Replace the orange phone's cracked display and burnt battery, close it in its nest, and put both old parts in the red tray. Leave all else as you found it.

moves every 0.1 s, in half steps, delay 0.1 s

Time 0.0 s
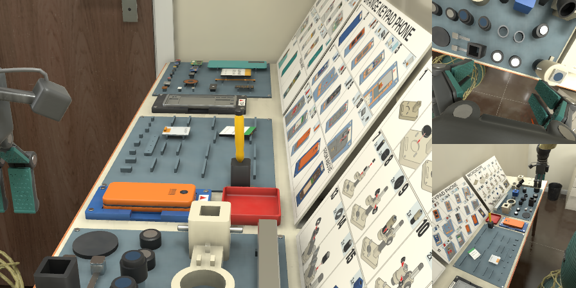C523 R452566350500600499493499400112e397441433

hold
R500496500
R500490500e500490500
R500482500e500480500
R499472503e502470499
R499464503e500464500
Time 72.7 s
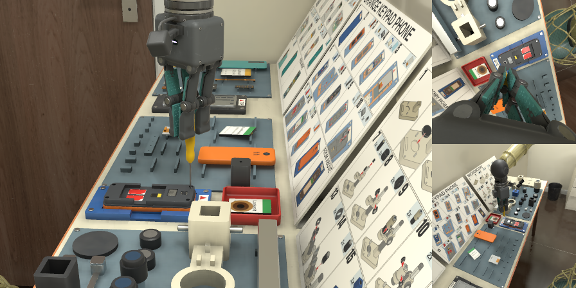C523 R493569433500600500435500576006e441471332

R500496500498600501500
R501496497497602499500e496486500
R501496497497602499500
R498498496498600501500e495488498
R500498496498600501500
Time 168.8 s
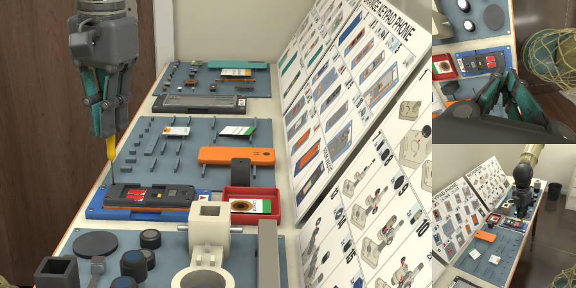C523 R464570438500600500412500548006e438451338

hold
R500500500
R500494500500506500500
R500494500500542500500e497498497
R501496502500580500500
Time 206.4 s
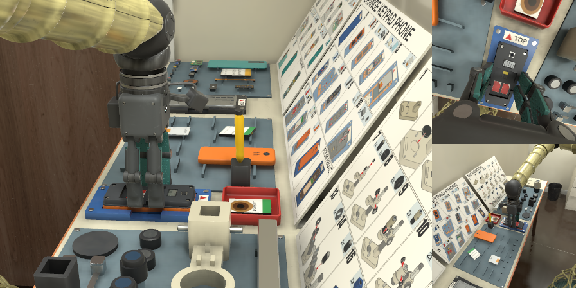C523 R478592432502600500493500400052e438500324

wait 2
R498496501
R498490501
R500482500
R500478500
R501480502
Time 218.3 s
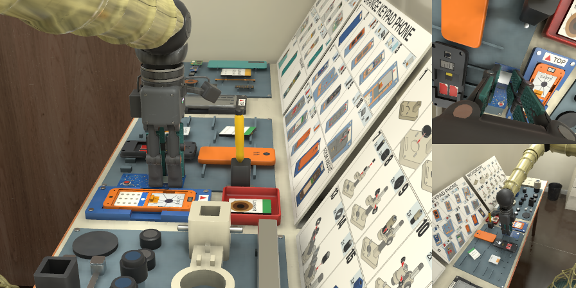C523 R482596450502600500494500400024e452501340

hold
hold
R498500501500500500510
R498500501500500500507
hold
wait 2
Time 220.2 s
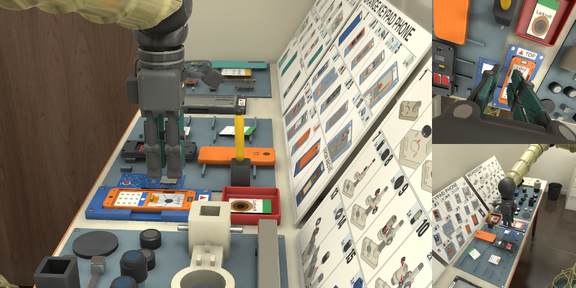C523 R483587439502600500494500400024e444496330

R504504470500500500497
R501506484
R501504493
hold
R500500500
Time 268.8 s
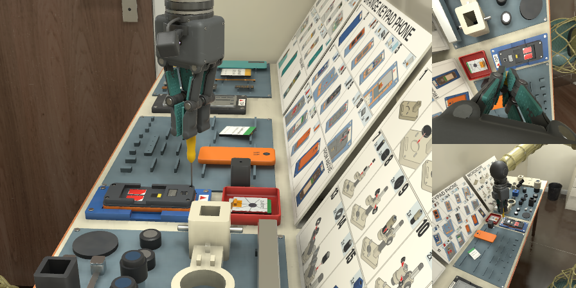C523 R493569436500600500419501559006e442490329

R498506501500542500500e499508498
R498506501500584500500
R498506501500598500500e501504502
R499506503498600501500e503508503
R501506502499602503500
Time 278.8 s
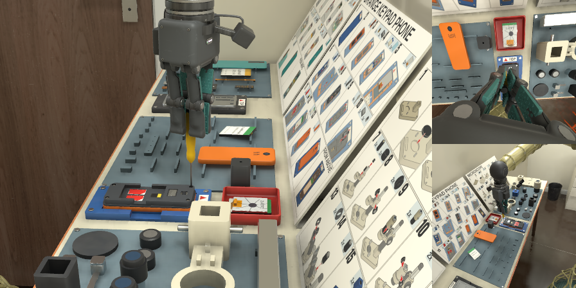C523 R493569436500600500450500413006e442490329

R500506500498602501500e499500498
R498506501498602501500e499500498
R498506501497602499500e499500498
R498506501498592501500
R500506500500554500500e499504498
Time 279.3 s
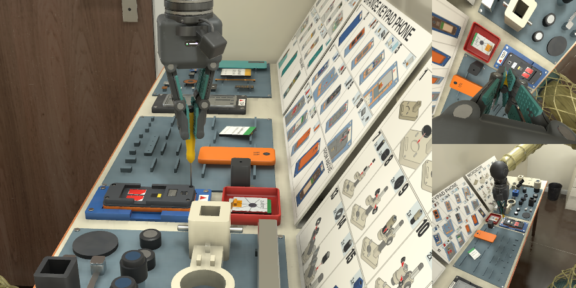C523 R493569436500600500400500490006e442489329

R500506500500518500500
hold
hold
R501500502
R501494502500494500500
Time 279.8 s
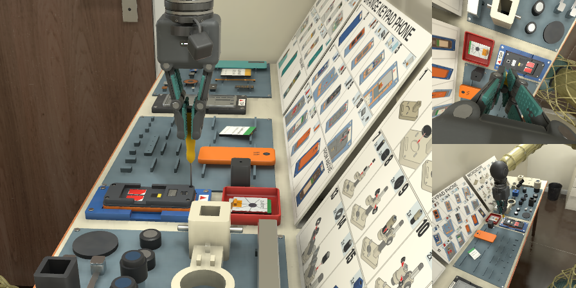C523 R493569436500600500400500506006e442489329

R500494500500458500500e500500500
R498496501500420500500
R498498501502404499500e501504502
R501498502502400499500
R500500500501400502500e499502498
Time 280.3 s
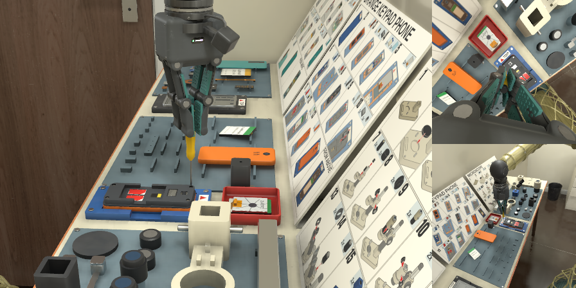C523 R493569436500600500414500449006e442489329

R500498500501400502500e499504498
R501500502502400499500
R501500502502400499500e503502501
R498500501502400499500e499508498
R500500500502400499500
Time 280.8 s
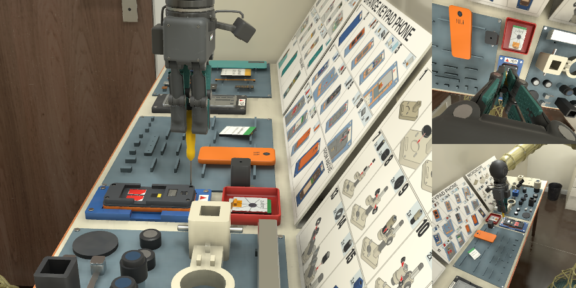C523 R493568436500600500493500400006e442490329

R500502500500400500500e499502498
R501496502500400500500e503504501
R499500503502400499500
R501500502502402499500e499500498
R500500500502400499500e501508502
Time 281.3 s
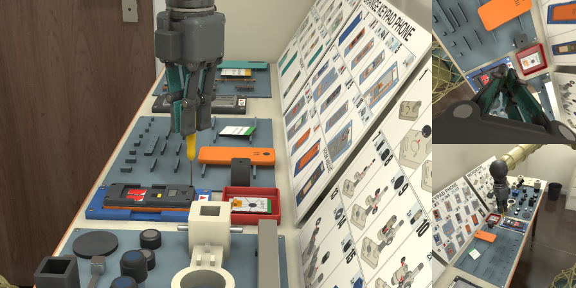C523 R493568436500600500577500437006e442490329

R500500500500400500500
R498500501500400500500e499500498
R499498503503400501500e499506498
R498500501503400501500e500508500
R500500500502400499500
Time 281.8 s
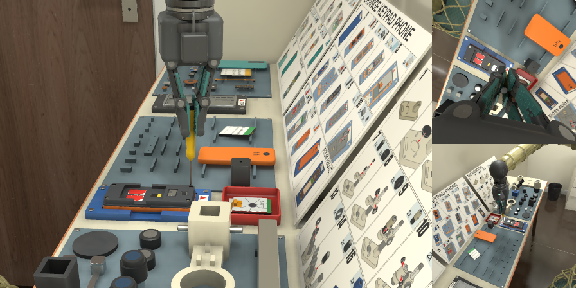C523 R493568436500600500596500527006e442491328

R500500500502400499500e501502502
R499498503502400499500
R498500501502400499500e501504502
R500498500502400499500
R500500500502400499500e501506502
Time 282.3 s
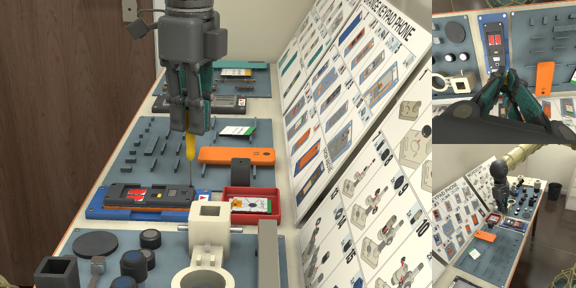C523 R493569436500600500534500594006e442491328

R501498502502400499500
R498500501500400500500e500502500
R500498500500400500500
R500500500502400499500e501506502
R500498500503410501500
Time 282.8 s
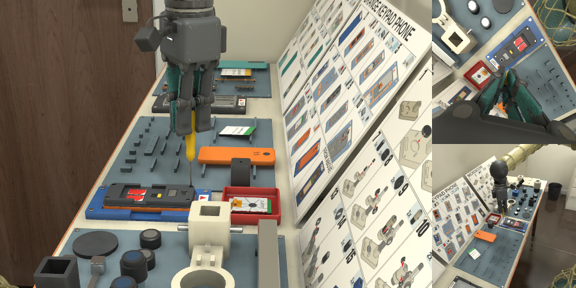C523 R493568436500600500443500582006e442491328

R498502501500446500500
R501504502
R501506502500498500500
R500508500
hold
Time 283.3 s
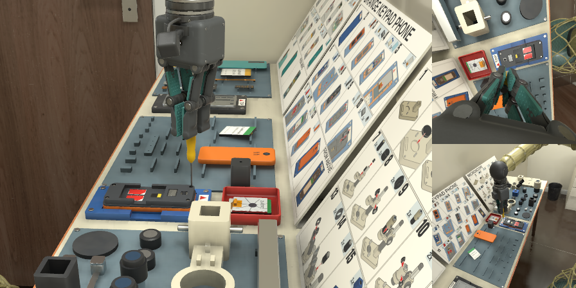C523 R493569436500600500419500558006e442491329

hold
hold
hold
hold
hold
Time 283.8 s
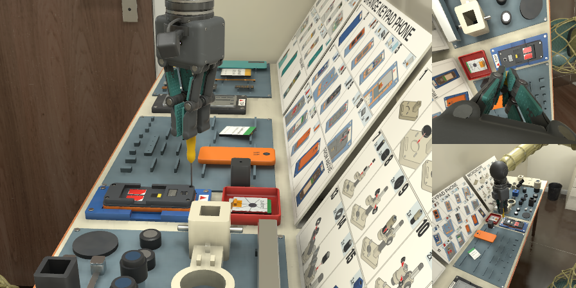C523 R493569436500600500419500558006e442491328

hold
R498506501498542501500e499508498
R498506501498586501500e499508498
R498506501498600501500e499504498
R500506500498602501500e503504501
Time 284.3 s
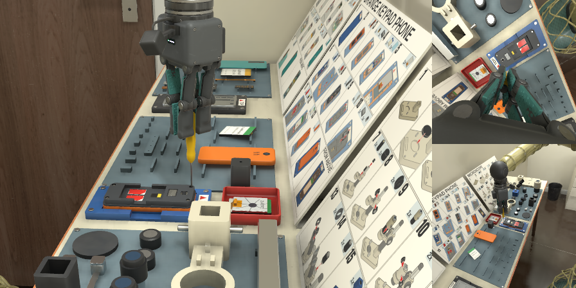C523 R493569436500600500449500586006e442492328

R498506501498602501500
R500506500498602501500e499500498
R498506501498600501500e501510502
R500506500500600500500
R500506500500602500500e501502502
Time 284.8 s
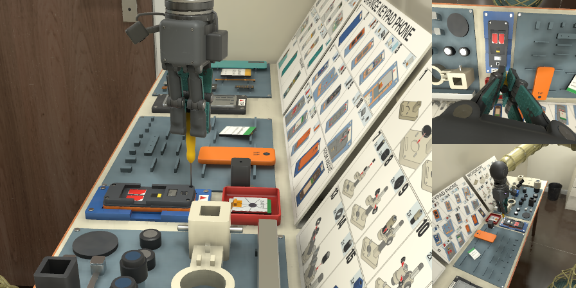C523 R493569436500600500540500592006e442492328

R501506502498602501500
R501506502498600501500e500500500
R501506502500600500500e500508500
R498506501499602498500e500510500
R498506501499602498500
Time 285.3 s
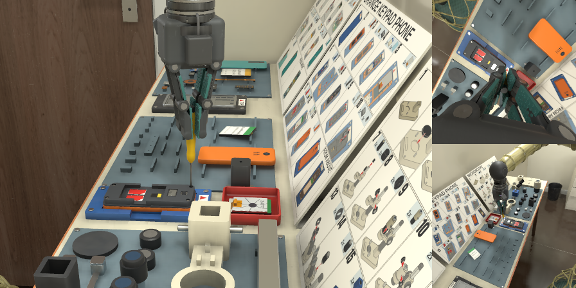C523 R493569436500600500598500520006e442492329

R500506500498602501500e501504502
R501506502498602501500
R500506500500600500500e501504502
R500506500500600500500
R500506500500602500500e497504497
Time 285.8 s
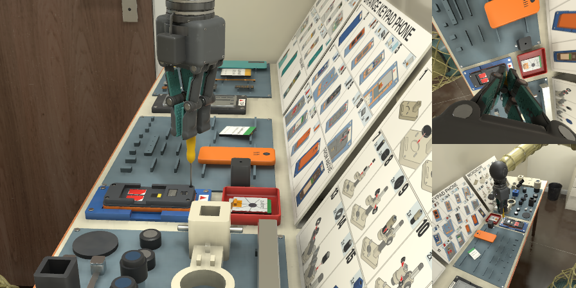C523 R493569436500600500573500431006e442492329

R501506502498602501500e500506500
R499506503498602501500e499504498
R498506501497600499500e498500496
R498506501499600498500e500506500
R500506500500602500500
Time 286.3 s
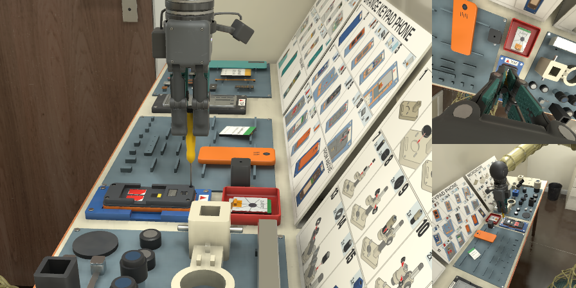C523 R493569436500600500486500401006e442491329

R500506500498602501500e499500498
R500506500498602501500e500506500
R498506501498602501500e499502498
R500506500500600500500e501504502
R498506501498600501500
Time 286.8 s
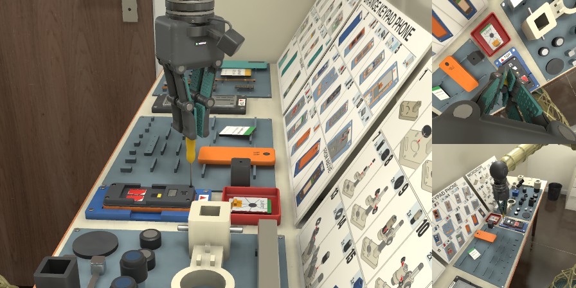C523 R493569436500600500411500455006e442491328

R501506502498592501500e500500500
R499506503498556501500
R498506501
hold
hold
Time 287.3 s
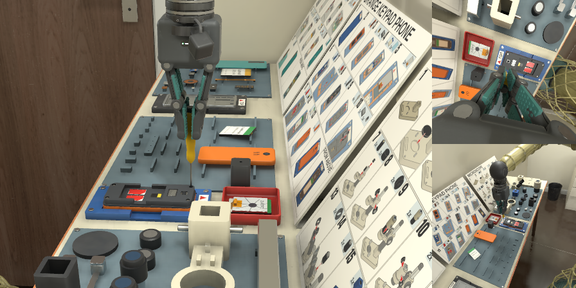C523 R493569436500600500400500506006e442491329

R500500500500500500500
R500494500500494500500
R498494501500458500500e498500496
R499496503502420499500e498502496
R501500502502402499500e499502498
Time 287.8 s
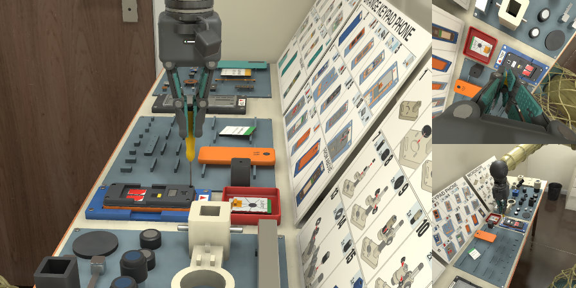C523 R493569436500600500401500484006e442491328

R500500500500400500500e499502498
R500498500500400500500
R500498500503400501500e500502500
R501500502503400501500e498506496
R501502502502400499500e499502498
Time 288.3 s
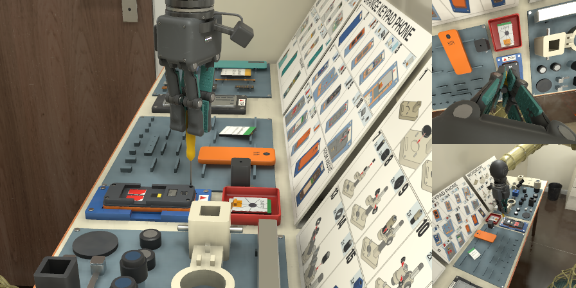C523 R493568436500600500456500410006e442491328

R498500501500400500500e503504503
R498498501500402500500
R501500502502400499500e500502500
R501500502502400499500
R500498500502400499500e501504502
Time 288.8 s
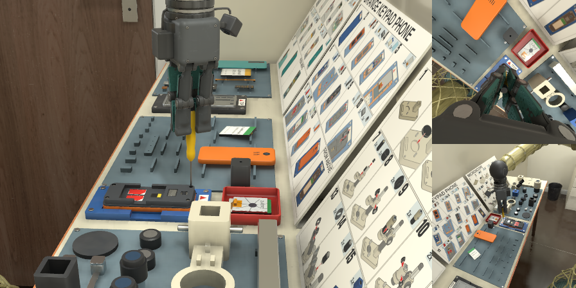C523 R493569436500600500548500412006e442491328

R500498500502400499500
R498500501500400500500e499502498
R499500503500400500500
R501500502502400499500e500504500
R500498500503400501500
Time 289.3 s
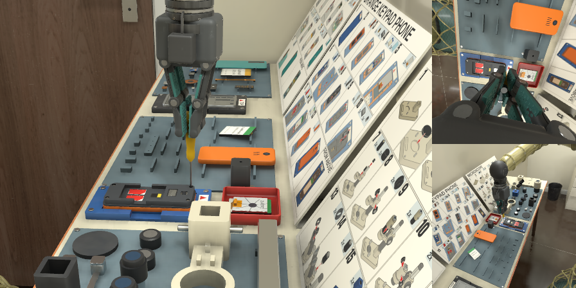C523 R493569436500600500599500489006e442491329

R498500501503400501500e499504498
R501500502502400499500e499504498
R500500500502402499500e501506502
R498498501502402499500
R498498501502400499500e501502502
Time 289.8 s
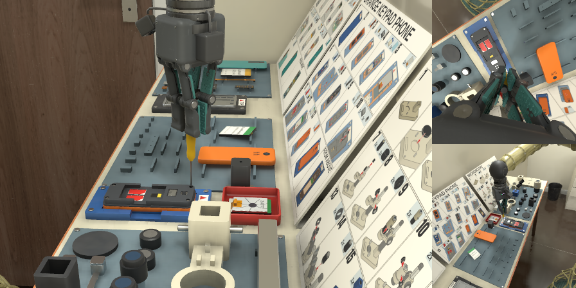C523 R493569436500600500567500574006e442492328

R498500501500400500500
R500500500502400499500e501504502
R500500500502400499500
R500500500502400499500e501504502
R500500500502400499500
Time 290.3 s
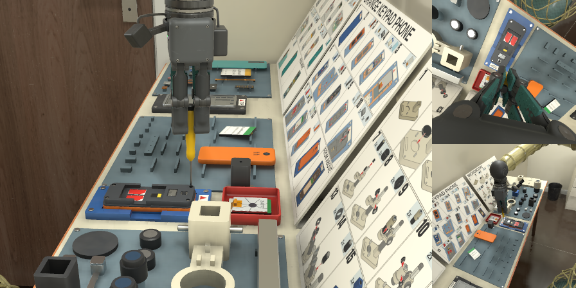C523 R493569436500600500477500597006e442492328

R500500500502400499500e497502499
R498498501500410500500
R498500501500446500500
R501502502e503508501
R501508502e503512501
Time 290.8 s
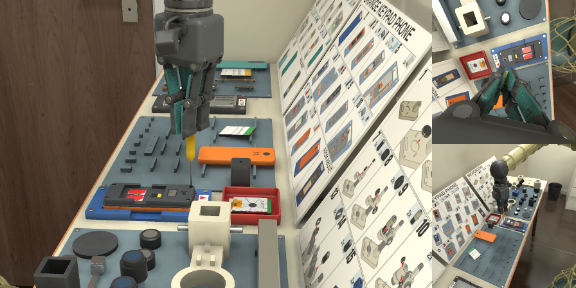C523 R493569436501600500419500558006e442492328

R500510500500500500500
hold
hold
hold
hold
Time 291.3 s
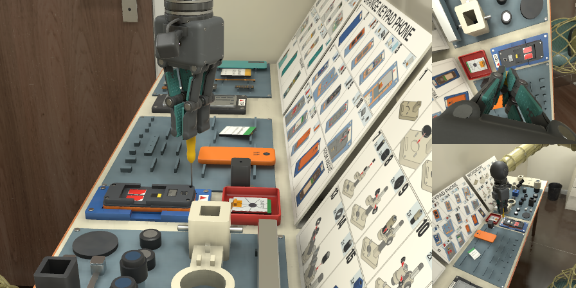C523 R493569436501600500419501558006e442493328

hold
hold
hold
hold
hold
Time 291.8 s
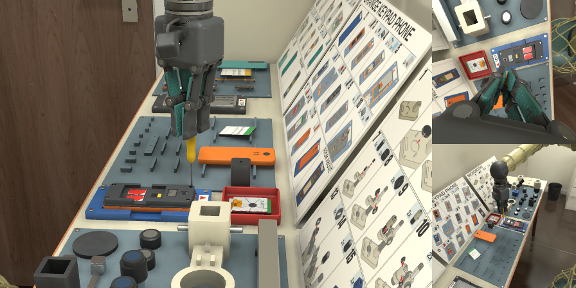C523 R493569436501600500419501558006e442493328

R500506500501508502500
R500506500499542503500e500502500
R498506501498580501500e503504501
R498506501498598501500
R498506501498602501500e499498498
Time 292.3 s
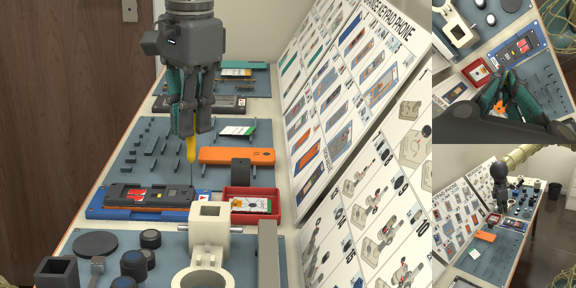C523 R493569436500600500448500586006e442493328

R498506501498602501500e501510502
R498506501498600501500
R500506500500600500500e501502502
R498506501498602501500e499506498
R498506501498602501500e499504498
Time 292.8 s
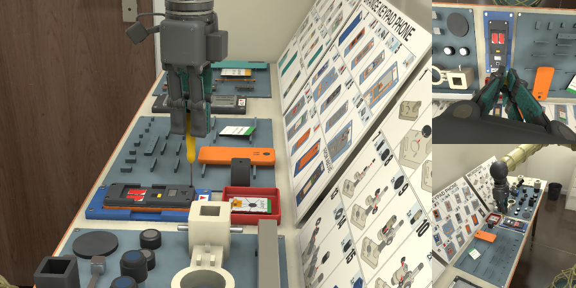C523 R493569436501600500540500592006e442493328

R500506500500602500500e501506502
R500506500500600500500
R501506502498600501500e503502501
R499506503498602501500
R501506502500602500500e497504499
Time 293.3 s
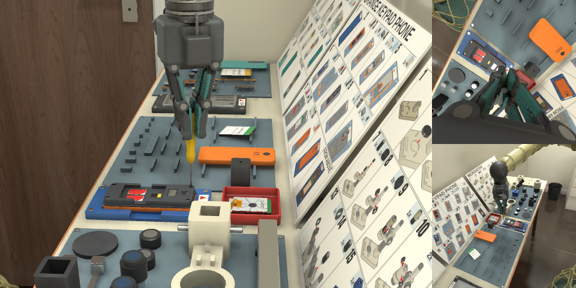C523 R493569436500600499598500520006e442493328

R500506500500600500500e496506495
R500506500500600500500e500508500
R500506500500602500500
R498506501497602499500e501504502
R499506503497602499500
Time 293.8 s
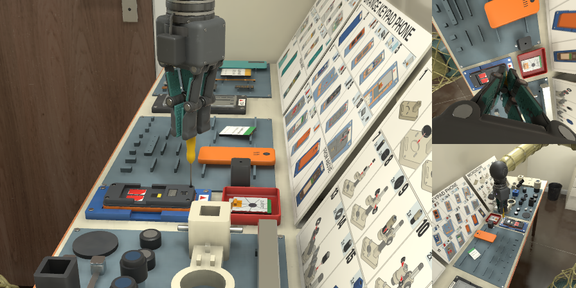C523 R493569436500600500572500431006e442492328

R500506500500600500500e497504499
R500506500500600500500e500508500
R500506500498602501500
R500506500498602501500e499498498
R498506501497600499500e500510500
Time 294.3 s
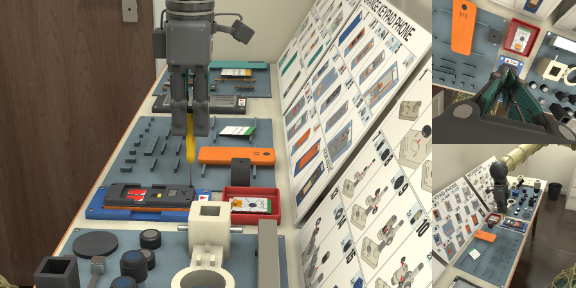C523 R493569436499600500485500401006e442492328

R498506501499600498500
R500506500500602500500e499502498
R500506500498602501500
R500506500498600501500e500504500
R500506500498600501500
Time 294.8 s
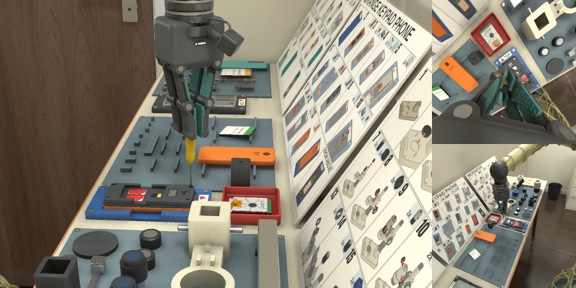C523 R493570436500600500411500455006e442492328

R500506500500590500500e501506502
R500506500500554500500
hold
R500506500500504500500
hold
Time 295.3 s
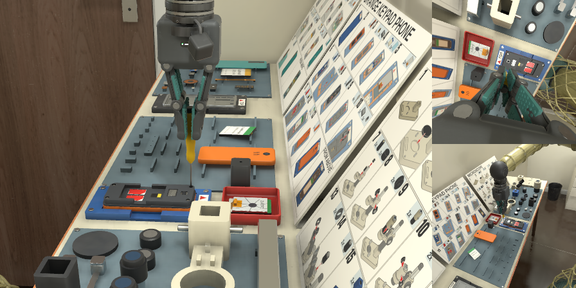C523 R493570436500600500400500506006e442493328

hold
hold
hold
hold
R498500501
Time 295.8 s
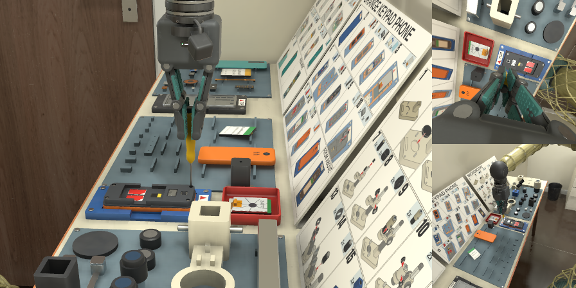C523 R493570436500600500400500507006e442493328

R498494501500492500500
R500494500500456500500e501502502
R501496502500420500500
R501498502502404499500e501502502
R500498500502400499500
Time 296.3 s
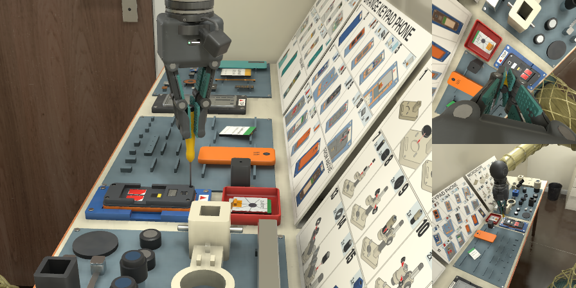C523 R493569436500600500406500466006e442492328

R499500498502400499500e501504502
R500498500502400499500
R501500502500400500500e500500500
R499500503500400500500
R498498501500400500500e499502498
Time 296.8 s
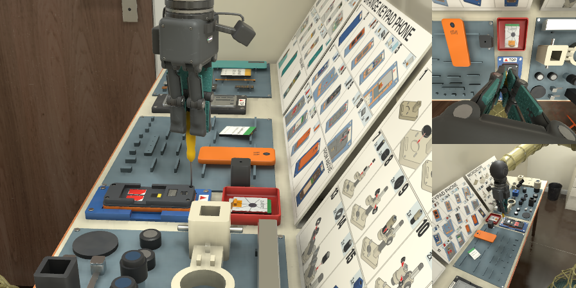C523 R493569436500600500474500403006e442492328

R500496500503400501500
R501502502503400501500e499502498
R501500502502400499500e499504498
R498500501500400500500e503506501
R498500501500402500500
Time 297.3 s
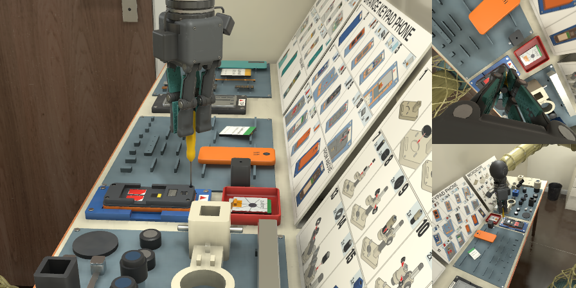C523 R493569436500600500564500423006e442493328

R501502502502400499500e501502502
R501500502502400499500
R500498500502400499500e500506500
R500496500502400499500
R499502503502400499500e501504502
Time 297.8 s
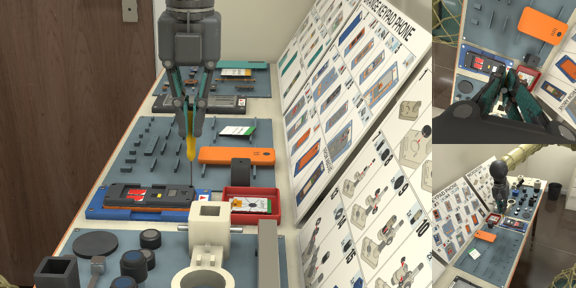C523 R493568436500600500600500508006e442493328

R499500503502400499500
R498498501501400502500e500502500
R500498500501400502500
R500502500502400499500e501504502
R501498502502400499500
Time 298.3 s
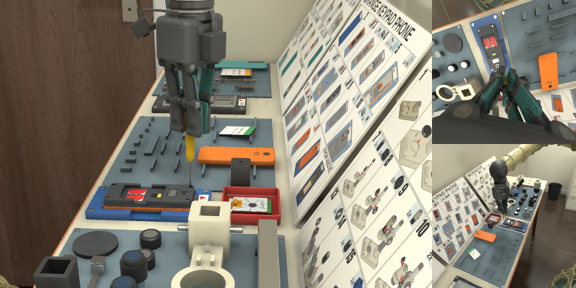C523 R493569436500600500551500586006e442493328

R498500501502400499500e500504500
R498500501502400499500
R500500500503400501500e497502499
R500498500503400501500e500504500
R500498500500400500500e499502498
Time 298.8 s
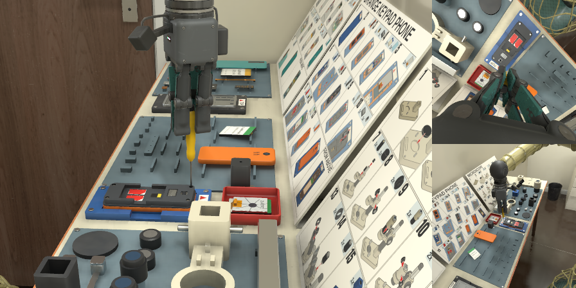C523 R493569436500600500459500591006e442493328

R501498502502410499500
R496504502500446500500e499508498
R500500500500482500500
R500508500
R501510502
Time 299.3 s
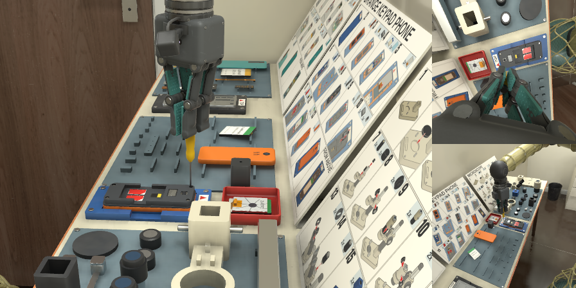C523 R493569436500600500419500558006e442494328

hold
hold
R500506500502508499500
R500506500500542500500
R501506502499580498500e500502500
